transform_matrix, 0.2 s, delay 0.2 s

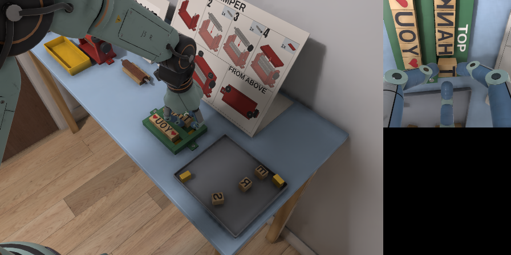R 490 70 59, 14 1 -99, 86 -50 12, 25, tips 0 -22 147, 20 11 147, -15 8 145. Base. Camera 158 -330 687, 40 47 -79, 74 -67 -3
matrix: 0.491 0.860 0.142 0.490 0.868 -0.497 0.007 0.070 0.077 0.120 -0.990 0.059; gripper: 0.025; thumb: 0.000 -0.022 0.147; index: 0.020 0.011 0.147; middle: -0.015 0.008 0.145
base: 0.000 0.000 0.000

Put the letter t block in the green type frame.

matrix: 0.466 0.874 0.136 0.489 0.880 -0.474 0.031 0.070 0.091 0.105 -0.990 0.044; gripper: 0.010; thumb: 0.000 -0.018 0.145; index: 0.016 0.006 0.144; middle: -0.015 0.008 0.144
